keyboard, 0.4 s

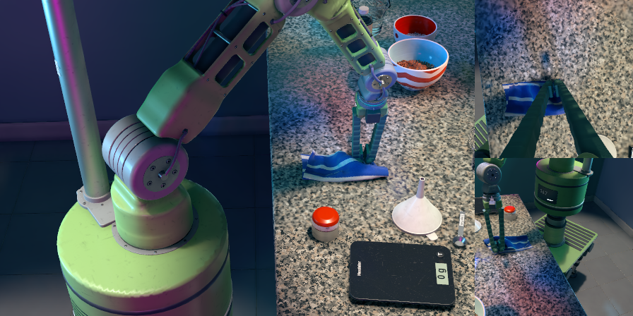R 264 1297 1537, 0 97 25, 100 0 0, 2. Camera 2232, -3 64 76, 100 4 0

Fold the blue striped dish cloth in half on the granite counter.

> d2 r13 w3 z3
